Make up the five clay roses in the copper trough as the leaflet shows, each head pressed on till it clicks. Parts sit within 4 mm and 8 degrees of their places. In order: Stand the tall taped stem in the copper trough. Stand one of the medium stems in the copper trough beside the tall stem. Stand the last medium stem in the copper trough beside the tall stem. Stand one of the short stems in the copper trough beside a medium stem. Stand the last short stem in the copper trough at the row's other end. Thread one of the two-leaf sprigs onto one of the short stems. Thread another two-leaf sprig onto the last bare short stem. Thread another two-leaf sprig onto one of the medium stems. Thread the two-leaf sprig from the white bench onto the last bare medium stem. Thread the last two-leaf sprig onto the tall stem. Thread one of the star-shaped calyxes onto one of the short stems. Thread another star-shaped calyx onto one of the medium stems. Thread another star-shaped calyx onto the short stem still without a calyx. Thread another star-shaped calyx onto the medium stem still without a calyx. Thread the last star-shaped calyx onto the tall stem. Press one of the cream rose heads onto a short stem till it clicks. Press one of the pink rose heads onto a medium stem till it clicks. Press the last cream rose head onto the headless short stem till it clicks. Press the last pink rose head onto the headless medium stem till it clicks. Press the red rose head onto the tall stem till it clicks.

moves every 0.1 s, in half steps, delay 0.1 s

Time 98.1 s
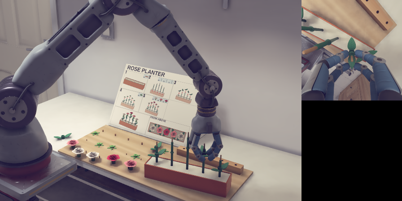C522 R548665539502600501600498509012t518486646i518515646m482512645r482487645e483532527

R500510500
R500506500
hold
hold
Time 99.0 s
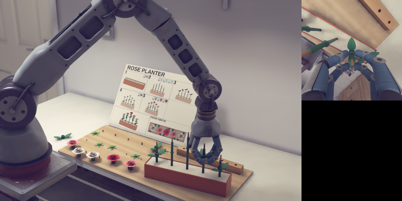C522 R548668539502600501600498509013t518486647i518515646m482512645r482487645e484534528

Rt500499500i500502500m500502500r500498500
Rt500499500m500502500r500498500
Rt500497500i500502500m500503500r500498500
R500498500i500502500m500504501r500497501
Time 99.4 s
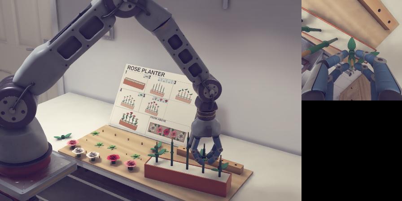C522 R548668539502600501600498508016t519485647i518517647m482513645r482486645e484534528

R500484500r500497501
R500466500m500503501r500497501
R500434500
R499412502t500498500i500501500m500502500r500498500
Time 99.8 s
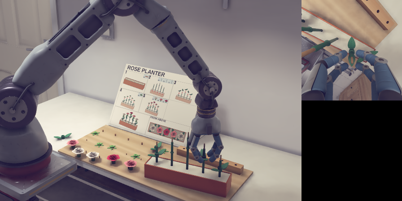C522 R548666539502600501600498508020t519482647i518518647m482517646r482483646e482532527

R490406507500496500500m500502500r500498500
R479422517499490502500i500501500
R454446534499482502500
R433468551500472500500
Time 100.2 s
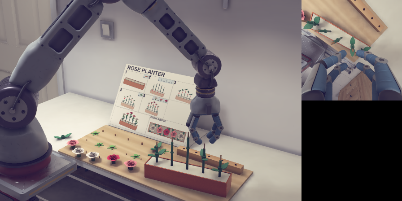C522 R546647540502600501599497511023t519480647i518519647m482520646r482481646e473523527

R416486563500466500500
R410498567499462502500
R407514570499462502500
R409526569499464502500
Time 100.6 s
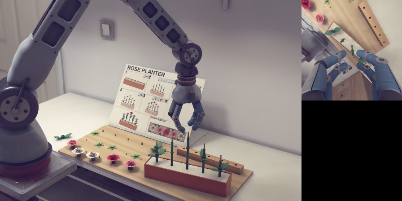C522 R530643552502600501594498533024t519480647i518520647m482520646r482480646e462516531

R410534567501464503500
R410534567502464501500
R410534567502464501500
R409534569499462502500
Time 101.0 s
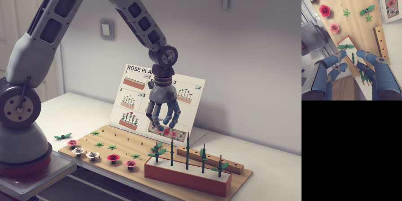C522 R512649566502600501583498556024t519480647i518520647m482520646r482480646e455514538

R410536567499462502500
R410534567500464500500
R410534567502464501500
R410534567502464501500
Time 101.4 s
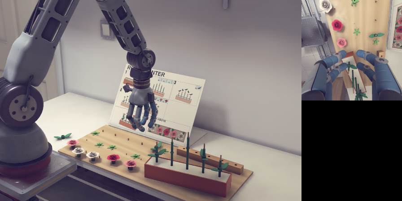C522 R493656580501600501565499576024t519480647i518520647m482520646r482480646e450514548

R410536567499464502500
R412534568499464502500
R410536567499462502500
R410534567502462501500
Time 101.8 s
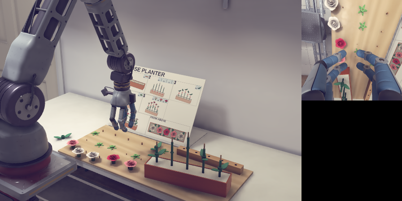C522 R475663594501600500544500590024t519480647i518520647m482520646r482480646e445517559

R409534569502464501500
R412534568502464501500
R410536567499464502500
R410534567499464502500
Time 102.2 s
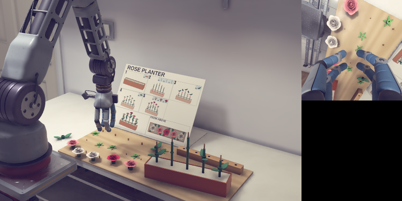C522 R457670608500600500519499598024t519480647i518520647m482520646r482480646e437522572

R409534569502464501500
R410534567502464501500
R410534567500462500500
R412534568500462500500
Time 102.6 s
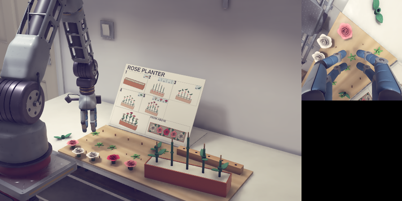C522 R438678621500600500493500600024t519480647i518520647m482520646r482480646e427528584

R412534568502464501500
R414534564501466503500
R427528555499470502500
R443522542500476500500
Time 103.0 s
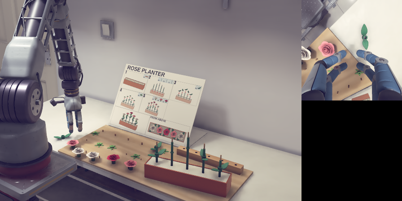C522 R421685635500600500468500595024t519480647i518520647m482520646r482480646e415536594

R463512527502486501500
R479508517502492501500
R492504507
hold
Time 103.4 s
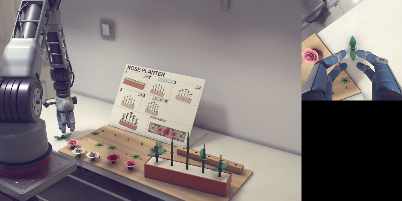C522 R412688642500600500457500590024t519480647i518520647m482520646r482480646e410541598

R500500500500500500500
hold
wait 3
R500508500
R502518501500498500500
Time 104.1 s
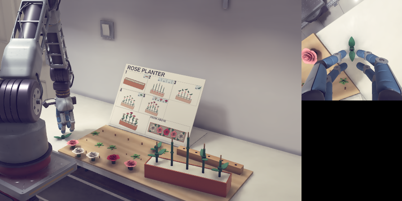C522 R412688642500600500456500590024t519480647i518520647m482520646r482480646e409541598

R501526503
R501530503
R499530502
R500526500
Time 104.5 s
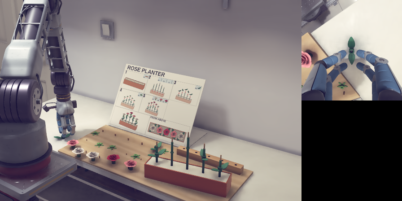C522 R412694642500600500456500590024t519480647i518520647m482520646r482480646e410544601

R500516500
R500510500t500502500i500498500m500499500r500501500
Rt500505500i500495500m500496500r500504500
Rt500505500
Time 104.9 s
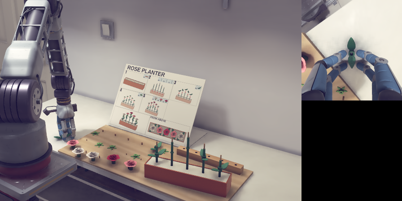C522 R412697642500600500456500590022t519481647i518519647m482519646r482481646e410547603

Rt500501500i500499500m500498500r500502500
Rt500503499i500495498m500496499r500504499
Rt500501500i500499500m500499500r500501500
Rt500502499i500497499m500498499r500502499
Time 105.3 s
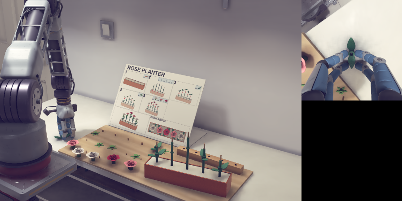C522 R412697642500600500456500590014t519485646i518515646m482515646r482485646e410547603

Rt500502499i500496499m500498499r500502499
Rt500503499m500497499r500503499
hold
hold
R500492500
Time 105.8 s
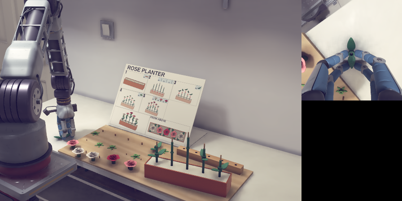C522 R412697642500600500456500590012t519486646i518514646m482513645r482487645e410547603

R500480500
R500460500
R503444497
R513436491500496500500
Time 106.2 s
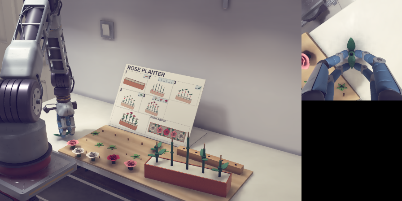C522 R412693643500600500456500590012t519486646i518514646m482512645r482488645e410544601

R530438478500492500500
R554450463500484500500
R575464446500478500500
R590472438497474501500
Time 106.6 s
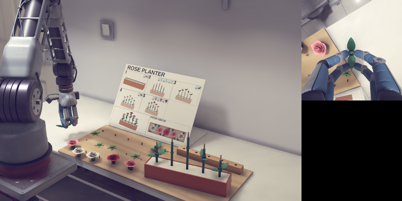C522 R418680638500600501450500587012t519486646i518514646m482512645r482488645e413534593

R593472435498472499500
R593474435498472499500
R593474435500472500500
R593474435500472500500
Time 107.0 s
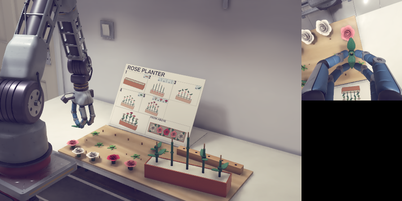C522 R434675627500600500436500577012t519486646i518514646m482512645r482488645e425527584

R593472435498472499500
R593472435498472499500
R593472435498472499500
R593472435501472498500
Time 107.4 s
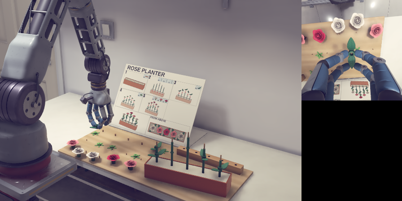C522 R455669612499600500421499561012t519486646i518514646m482512645r482488645e436522573

R594472437501472498500
R593472435498474499500
R593474435498474499500
R593474435499472497500
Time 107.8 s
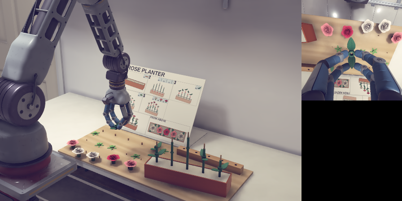C522 R474663599499600500411499545012t519486646i518514646m482512645r482488645e445518562

R595472436499472497500
R595472436498472499500
R593472435498472499500
R593472435500472500500
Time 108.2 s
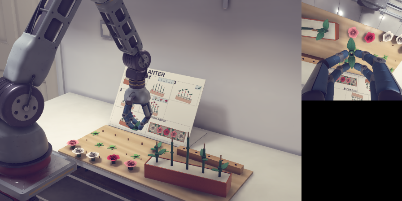C522 R493658585500600500404500527012t519486646i518514646m482512645r482488645e452517551

R593472435500472500500
R593474437498472499500
R589476439499474497500
R577480447499478497500
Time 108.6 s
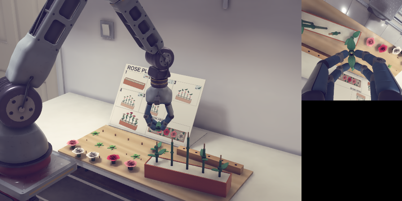C522 R510653573499600501400499509012t519486646i518514646m482512645r482488645e459517542

R561488457500482500500
R538494474500488500500
R523498484498494499500
R510498493
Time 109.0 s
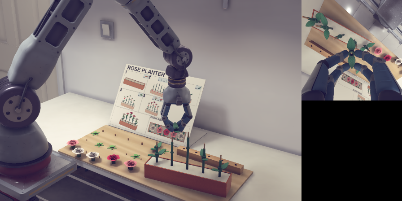C522 R525649563499600501400499494012t519486646i518514646m482512645r482488645e464519537

hold
hold
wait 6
R499500502
hold
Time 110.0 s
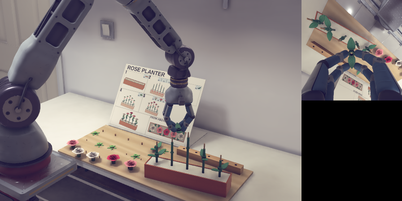C522 R527649562500600500400500493012t519486646i518514646m482512645r482488645e464519537

hold
hold
R496502498
R490504498
R485508495
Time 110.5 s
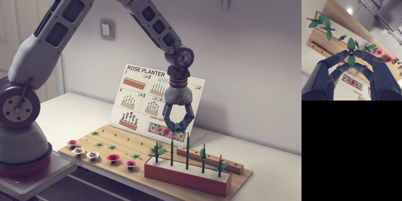C522 R526650562500600500400500493012t519486646i518514646m482512645r482488645e464519537

R480510495
R480512495
R482512496
R489514495
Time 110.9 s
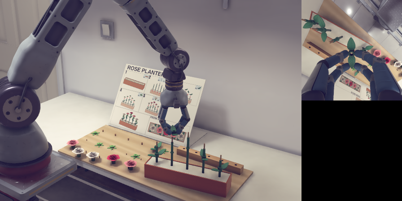C522 R522651561500600500400500493012t519486646i518514646m482512645r482488645e463518537

R495518496
R499518497
R500518500
R500514500
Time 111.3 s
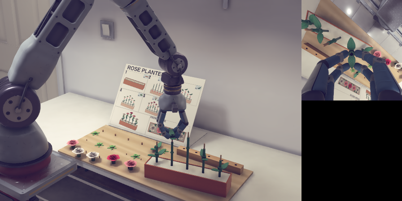C522 R521655561500600500400500493012t519486646i518514646m482512645r482488645e464519538

R500510500
R500506500
hold
R500502500
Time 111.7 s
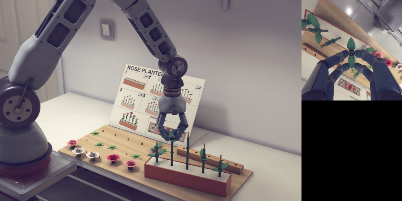C522 R521657561500600500400500493012t519486646i518514646m482512645r482488645e465520538

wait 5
R500502500
R500504500
R500506500
R499506502
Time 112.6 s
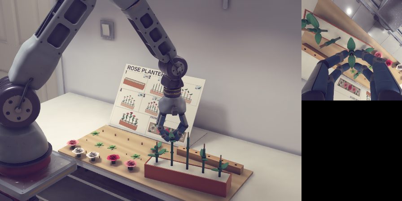C522 R521657561500600500400500493012t519486646i518514646m482512645r482488645e466520538

R499508502
R500510500
R500516500
R500520500
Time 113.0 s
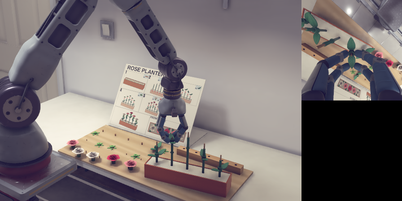C522 R521659561500600500400500493012t519486646i518514646m482512645r482488645e467521539

R500526500
R501526498
R500526500
R498522499
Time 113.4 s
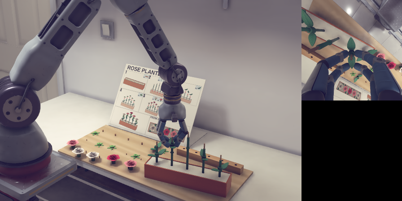C522 R521664561500600500400500493012t519486646i518514646m482512645r482488645e470524540

R500518500
R500510500
R500506500
hold
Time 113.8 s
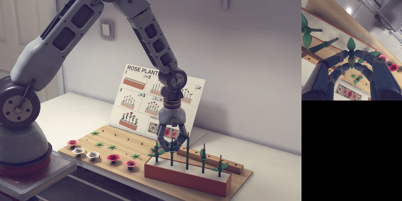C522 R521667561500600500400500493012t519486646i518514646m482512645r482488645e472526541

hold
hold
Rt500501500i500498499
Rt500499500i500499500
Ri500501500m500501500r500499500
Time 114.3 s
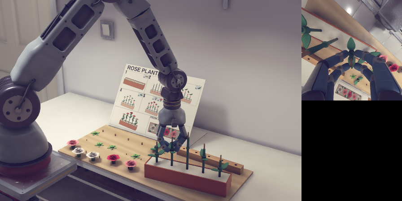C522 R521668561500600500400500493013t519485646i518514646m482512645r482488645e472526541

hold
Rt500499500i500502500m500502500r500498500
Ri500502500m500502500r500498500
Rt500498500i500503500m500502500r500498500
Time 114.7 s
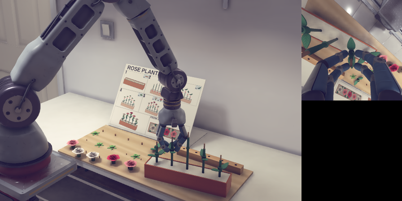C522 R521668561500600500400500493015t519484646i518516646m482513645r482487645e472526541

R500498500t500498500m500503501r500497501
R500486500m500504501r500496501
R500468500
R500440500m500502501r500498501
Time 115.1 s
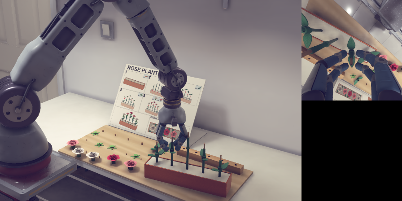C522 R521666561500600500400500493020t519482646i518518646m482517646r482483646e471525541

R502418501500502500500
R499412508499504502500
R497422521499508502500
R493446539500514500500
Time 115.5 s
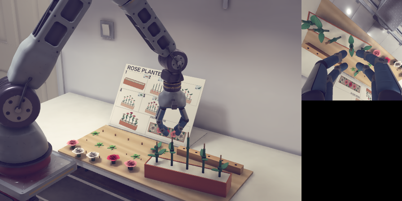C522 R521652561500600500400500494021t519482646i518518646m482518647r482482647e463518537

R489474554500520500500
R487512567500522500500
R487542571500524500500
R486564575500528500500
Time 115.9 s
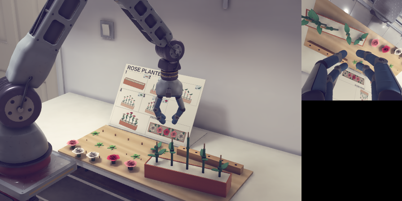C522 R519647573500600499400500509021t519482646i518518646m482518647r482482647e459517541

R484572578500530500500
R485574581502528501500
R486576579502528501500
R486576579501530498500
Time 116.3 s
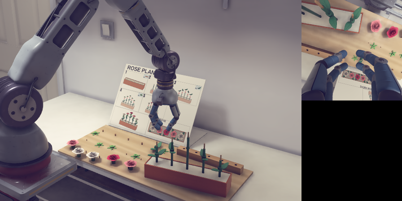C522 R516662589499600499404499528021t519482646i518518646m482518647r482482647e464525553

R485576581501530498500
R484572578502528501500
R487570573502526501500
R488558560501522498500
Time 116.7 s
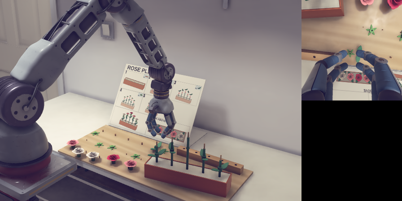C522 R513677605499600499412499548021t519482646i518518646m482518647r482482647e469537567

R491544549501516498500
R495526531503510499500
R496516518502506501500
R499506508
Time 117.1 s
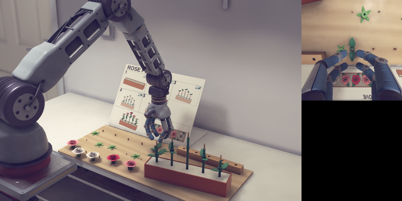C522 R511685614500600500418500557021t519482646i518518646m482518647r482482647e470546575

R499504502500502500500
hold
hold
hold
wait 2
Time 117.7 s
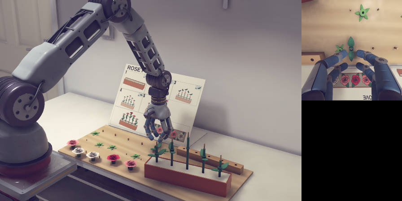C522 R511686614500600500418500558021t519482646i518518646m482518647r482482647e470547576

R502508501
R502518501
R502528501
R500530500
R500530500
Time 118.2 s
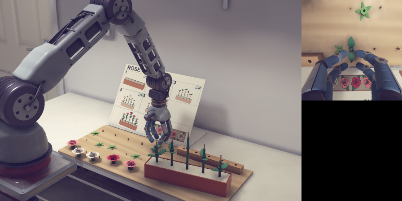C522 R511689614500600500418500558021t519482646i518518646m482518647r482482647e471549576

R500524500
R502516501
R500510500t500501500i500499500m500498500r500502500
Rm500499500r500501500
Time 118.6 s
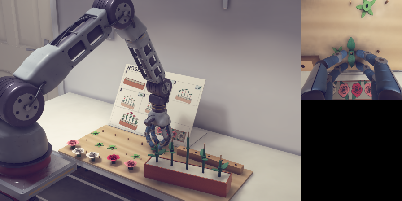C522 R511694614500600500418500558021t519482646i518518646m482518647r482482647e473553578

Rt500502500i500496499m500496499r500504499
Rt500502500i500496499m500496499r500504499
Rt500502499i500496499m500496499r500504499
Rt500502499i500497499m500497499r500503499
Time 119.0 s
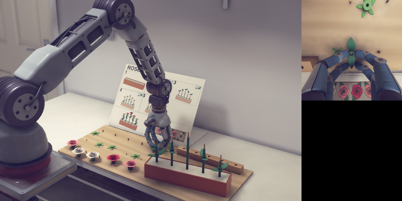C522 R511695614500600500418500558015t519484646i518516646m482515646r482485646e473553578

Rt500501501i500500501m500500501r500500501
Rt500501500i500498500m500498500r500502500
hold
R500500500500502500500t500503499i500496499m500497499r500503499
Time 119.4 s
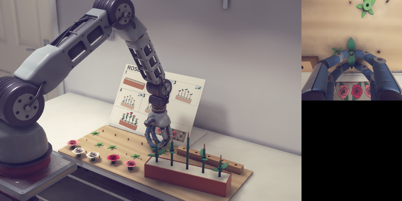C522 R511695614500600500418500558014t519485647i518515646m482513646r482487646e473553578

hold
hold
R500492500
R500482500
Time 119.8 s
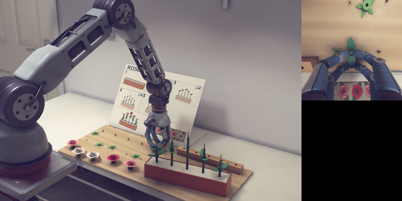C522 R511695614500600500419500558013t519485646i518514646m482511645r482489645e473553578

R500462500
R502448496
R511438481500502500500
R519438458500506500500
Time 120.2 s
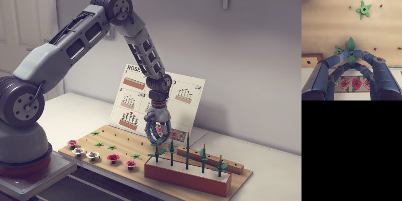C522 R511688614500600500419500558013t519485646i518514646m482511645r482489645e471548576

R531438437500510500500
R537436423500512500500
R541436415500512500500
R539436414500512500500
